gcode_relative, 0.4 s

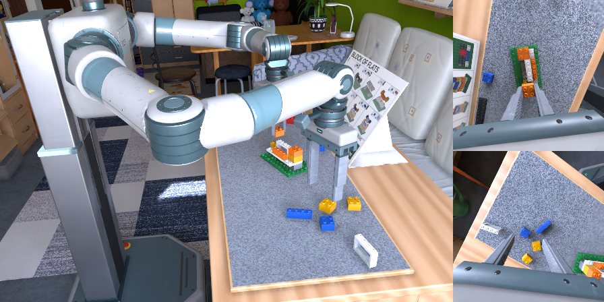R 614 -465 124, 0 0 -100, -40 92 0, 75. L 574 -102 112, 0 0 -100, -92 -40 0, 30. Base. Camera 360 -1202 630, 4 88 -47, 100 -8 -6

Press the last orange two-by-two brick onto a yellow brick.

T2 G91 G1 X-0.1 Y0.3 Z-17.4 A0.0 B0.0 C0.0 S0.5
